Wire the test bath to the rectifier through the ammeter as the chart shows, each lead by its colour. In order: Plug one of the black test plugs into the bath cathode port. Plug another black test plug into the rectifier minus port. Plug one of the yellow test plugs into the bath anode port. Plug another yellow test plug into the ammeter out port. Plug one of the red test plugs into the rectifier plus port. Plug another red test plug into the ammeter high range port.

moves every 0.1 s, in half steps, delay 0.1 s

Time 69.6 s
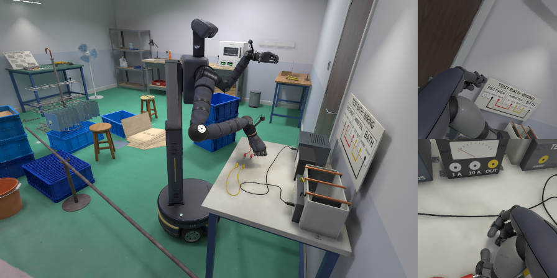C527 R577660527515589543560526424011t517529606i517566608m506544574r490540566l479539559e487605481 L599539633499527404404528508096t515512623i521394624m504394625r487393622l472396602e537601702

R437500465491466492500
R436498467489466491500
R437500468489466491500e415444501
R437502468491468492500e410460520
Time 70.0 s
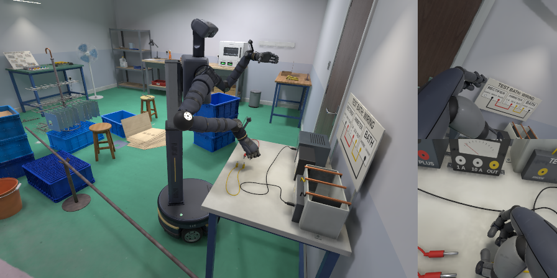C527 R563660519511591540580516442011t517529606i517566608m506544574r490540566l479539559e470590477 L599539633499526404404528508096t515512623i521394624m504394625r487393622l472396602e537601702

R440508467492468490500e411472532
R443514470492468490500e409498555
R447522472492468490500e413520570
R452528475495468489500e432524566
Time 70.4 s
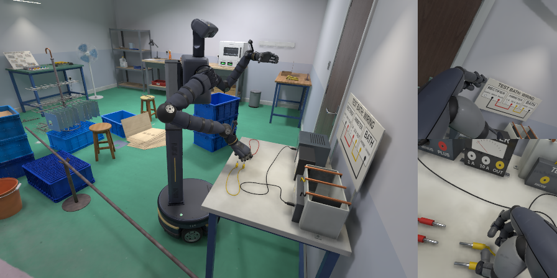C527 R551662512508593536592507462011t517529606i517566608m506544574r490540566l479539559e450589488 L599539633499527404404528508096t515512623i521394624m504394625r487393622l472396602e537601702

R461528479495472489500e456516548
R472526484496478492500e477510528
R484518492498486496500e489504512
Re497502505
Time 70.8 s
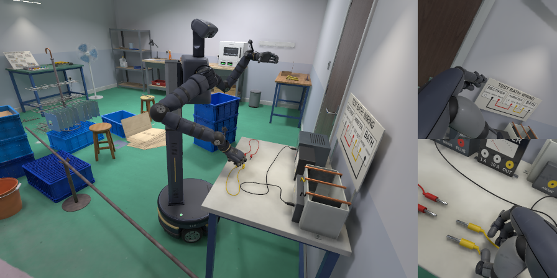C527 R544668509508593536597500477011t517529606i517566608m506544574r490540566l479539559e444591495 L599539633499527404404528508096t515512623i521394624m504394625r487393622l472396602e537602702

hold
hold
R505516518e496540531
R510534533e495574562
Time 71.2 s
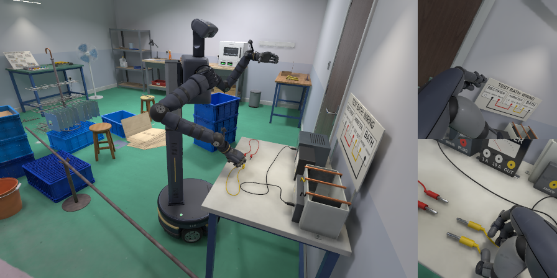C527 R545669510508593535597500478011t517529606i517566608m506544574r490540566l479539559e443595498 L599539633499527404404528508096t515512623i521394624m504394625r487393622l472396602e537601702

R510538533498500499500e498572564
R506534523e504546541
R504532512
R502528504
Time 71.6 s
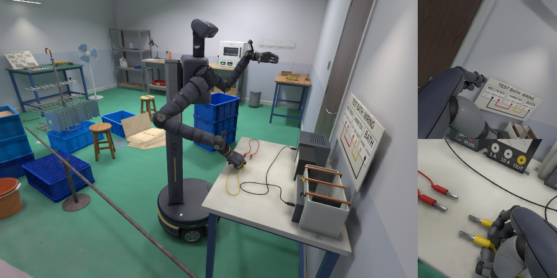C527 R546677516508593535598500478011t517529606i517566608m506544574r490540566l479539559e444606508 L599539633499526404404528508096t515512623i521394624m504394625r487393622l472396602e537601702

R500516500
R500506500
hold
Rt499499501i500499501
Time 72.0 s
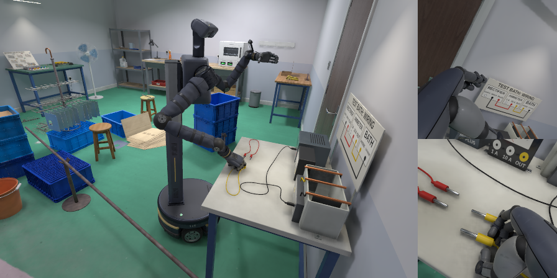C527 R546679516508593535597499478010t518529606i517566607m506544574r490540566l479539559e444607508 L599539633499526404404528508096t515512623i521394624m504394625r487393622l472396602e537601702

Rt499503501i500496501
R498504499t500504501
Ri501495500
R498502499t500503500i501495500
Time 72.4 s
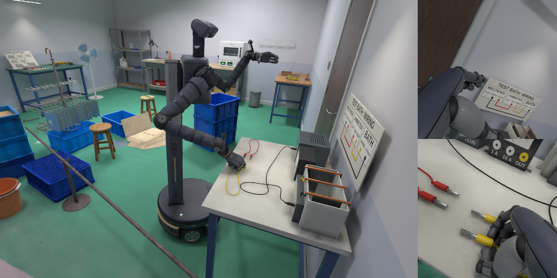C527 R546678516508593535597499478006t518532606i518562608m506544574r490540566l479539559e444607508 L599539633499526404404528508096t515512623i521394624m504394625r487393622l472396602e537602702

Ri501495500
R500500500t499502500i500497500
R500496500t500500499i500498499
R501476498502502501500t500503498i500496497m500500497r500500497l500500498
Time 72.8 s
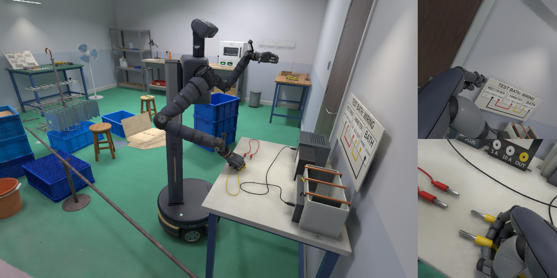C527 R546678516508593535597500478003t518533606i518559608m506544574r490540566l479539559e444606508 L599539633499527404404527508096t515512623i521394624m504394625r487393622l472396602e537602702

R504454493501506503500
R515440481501516506500t500501499i500498499m500500497r500500497l501500497
R523436469503528507500t500502499i500497499m500500497r500500497
R527448463504534508500t500503499m500500497l501501498
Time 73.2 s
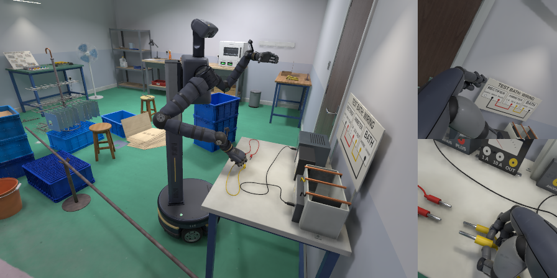C527 R549666512509593535594503466003t518533606i518558607m506544570r490540562l479539556e443608510 L599539633499527404404528508096t515512623i521394624m504394625r487393622l472396602e537601702

R531466461506534509500m500500497r500500497l500500498
R532480459506534509500t500502499m500500497l500500498
R532488459506534509500m500500497r500501498l500500498
R531494461508536510500m500501498
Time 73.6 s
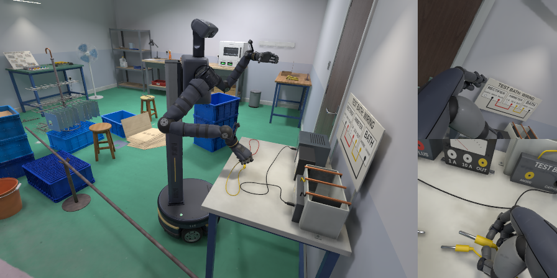C527 R556661503513592537581512443003t518534606i518558608m506544566r490540559l479540554e451616511 L599539633499527404404528508096t515512623i521394624m504394625r487393622l472396602e537601702

R531498461506536509500l500501499
R533500462507534507500
R533500462507534507500r500501499
R531500461507536507500
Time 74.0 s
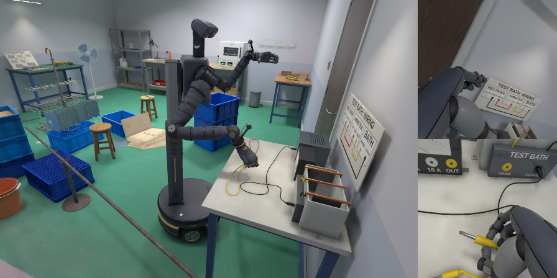C527 R564661494517591539562520424003t518534606i518558608m506545565r490541559l478540553e461623511 L599539633499527404404528508096t515512623i521394624m504394625r487393622l472396602e537601702

R531502461507536507500
R531502461508534506500
R531500461508534506500t501503499i501496499
R531500461509536504500t501502499
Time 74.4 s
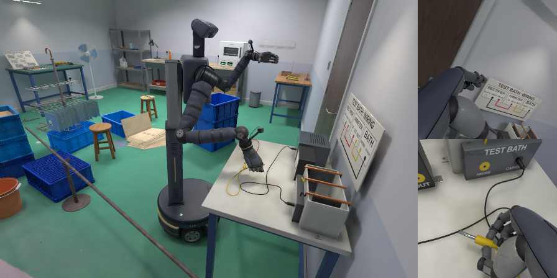C527 R571661485524589539539528412003t518534606i518558608m506545565r490542558l479541553e473628510 L599539633499527404404528508096t515512623i521394624m504394625r487393622l472396602e537601702

R531502461509536504500
R531502461509534504500
R533500462511534502500
R533500462511536502500
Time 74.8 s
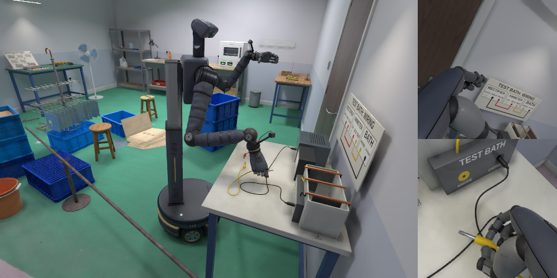C527 R578661477532586539513537408003t518534606i519558608m506545565r490542558l479541553e486631510 L599539633499527404404528508096t515512623i521394624m504394625r487393622l472396602e537601702

R530502462511536502500
R530506462509534501500
R531512461510534499500
R533522462510534499500
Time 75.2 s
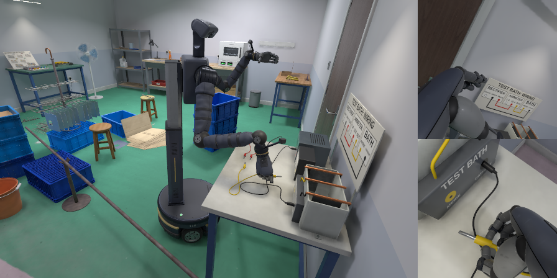C527 R585663468542583536489544411003t518534606i519558608m506545565r490542558l479541553e498632509 L599539633499527404404528508096t515512623i521394624m504394625r487393622l472396602e537601702

R530528465510534499500
R524528471507528500500t500503499i500496498
R517524478506520499500t500504498i500495497m500500499r499501499l500501499
R509512489501512498500t500505498m500500498r499501498
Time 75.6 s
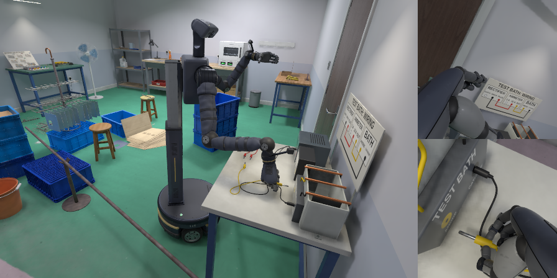C527 R591669461549581532471550419003t518534606i518558608m506545565r490542558l478541553e508632510 L599539633499527404404527508096t515512623i521394624m504394625r487393622l472396602e537601702

R502502497t500502499i501497499
hold
Rm500500501r500500501
R500500500i500497498
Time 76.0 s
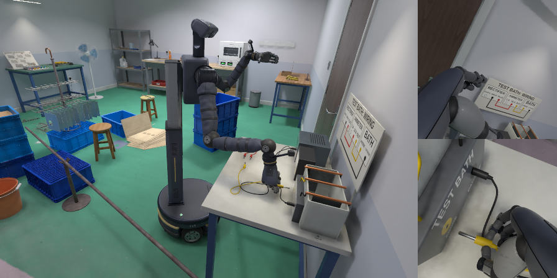C527 R592669461550581531469550419003t518534606i519558608m506545564r489543557l478542552e508632510 L599539633499527404404528508096t515512623i521394624m504394625r487393622l472396602e537601702

R507500497
R513498494500502500500
R516498491
R514500493t500503498i501495498l501499501e512492489
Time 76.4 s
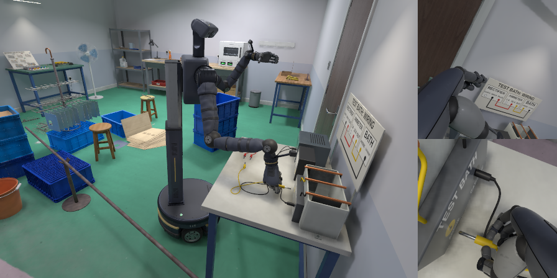C527 R594669460550581530469550419003t518534606i518558608m506545565r490542558l478542552e511631509 L599539633499527404404528508096t515512623i521394624m504394625r487393622l472396602e537601702

R516500494
R516500494
R515498496
R513498494
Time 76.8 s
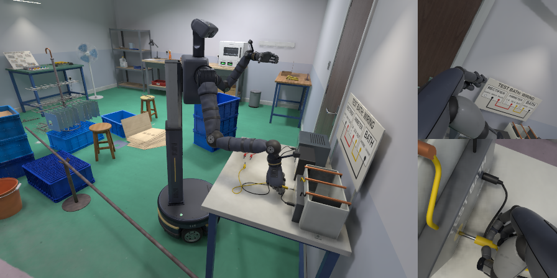C527 R598669458550581530469550419003t518534606i518558608m506545565r490542558l479541553e514630508 L599539633499527404404528508096t515512623i521394624m504394625r487393622l472396602e537601702

hold
R503500499
hold
hold
R503500499t500504499i501495498m500500501
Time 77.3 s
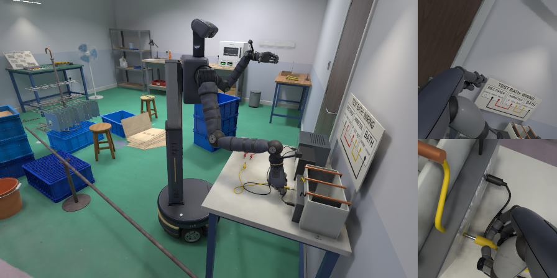C527 R599669458550581530469550419003t518534606i518558608m506545565r490542558l479541553e515629507 L599539633499527404404528508096t515512623i521394624m504394625r487393622l472396602e537601702

R507500497t500508497i501491496
R513498494t501511495i502489494m500500499l500501499
R519498493t502513494i503487493r500500499
R522498493500500500500t502515492i503485491
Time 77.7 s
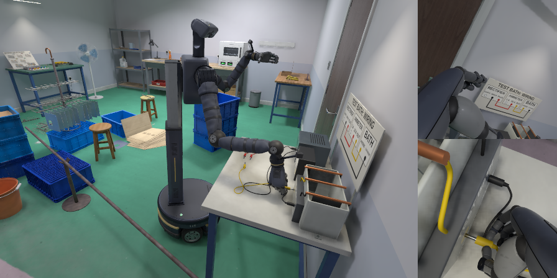C527 R600669457550581530468550419002t517534606i518557608m506545565r490542558l478541552e517628507 L599539633499527404404528508096t515512623i521394624m504394625r487393622l472396602e537601702

R522500493t503517491i504483490m500500499r500501498l500500499
R524498492t503519489i504482488
R528500490t505521487i505480486
R532500488t505523485i505478484
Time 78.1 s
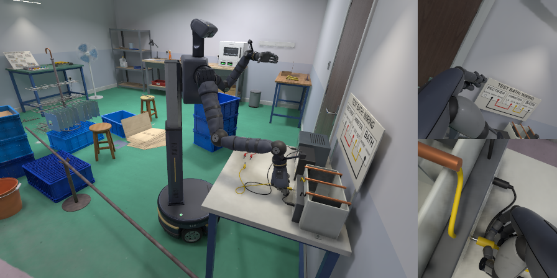C527 R602669456550581530468550420001t514535605i518557608m506545563r490543556l478541551e520627506 L598539633499526404404528508096t515512623i521394624m504394625r487393622l472396602e537601702

R535500487t507522486
R534500489t508522487
L511504495
hold
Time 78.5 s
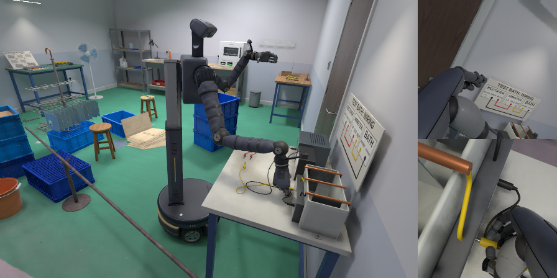C527 R605669455550581530467550420000t512536605i518557608m506545563r490543556l478541551e523626506 L598539633499526404404528508096t515512623i521394624m504394625r487393622l472396602e537602702

R513500494 L504502498
hold
hold
R508500498 L508502496
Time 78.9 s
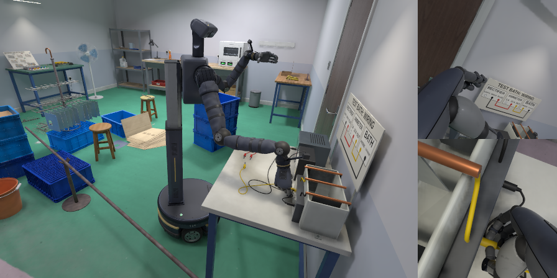C527 R606669455550581530467550420000t512536604i518557608m506545563r490543556l478541551e523626506 L598539633499526404404528508096t515512623i521394624m504394625r487393622l472396602e537602702

R503502499
R497502501
R495502504
R495502504
